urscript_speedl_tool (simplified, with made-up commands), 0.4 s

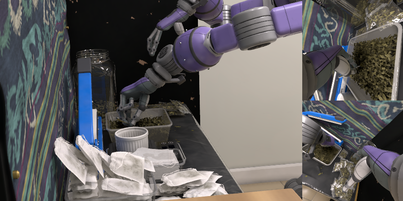R 48 269 1584, 0 100 0, -99 0 -11, 96, tips 15 -12 123, 21 106 124, 4 106 125, -13 107 122. L -84 441 1378, -25 87 -42, 85 -1 -53, 2, tips 14 -38 124, 23 -54 126, 6 -55 125, -10 -43 56. Camera 501, -1 26 96, 100 5 0

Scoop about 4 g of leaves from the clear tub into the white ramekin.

right: speedl(in_tool([0.000, 0.000, 0.000, 0.00, 0.00, 0.00]), a=5)
right: rq_move(0)
right: set_thumb([0.000, 0.000, 0.000])
right: set_index([0.000, 0.000, 0.000])
right: set_middle([0.000, 0.000, 0.000])
right: set_ring([0.000, 0.000, 0.000])
left: speedl(in_tool([0.051, 0.004, 0.009, -0.07, 0.70, 0.04]), a=5)
left: rq_move(254)
left: set_thumb([0.000, 0.000, 0.000])
left: set_index([0.000, 0.000, 0.000])
left: set_middle([0.000, 0.000, 0.000])
left: set_ring([0.000, 0.000, 0.000])
